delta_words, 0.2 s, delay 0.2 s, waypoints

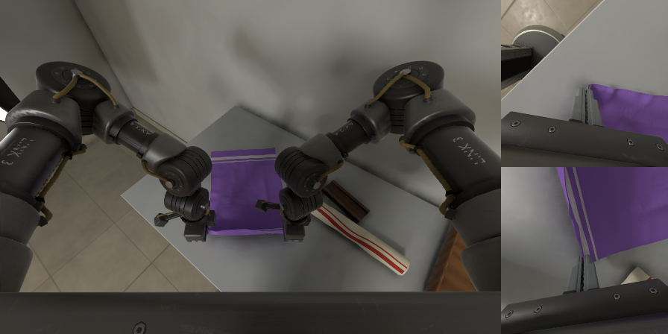R 110 615 210, 0 100 1, 0 -1 100, 2. L -139 615 209, 0 100 1, 0 -1 100, 1. Base. Head 0 54. Camera 672, 0 81 59, 100 0 0

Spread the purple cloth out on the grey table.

R down 38 near 55 tipaway 0 close 2 L down 38 near 55 tipnear 1 close 1 B500500501 E500499
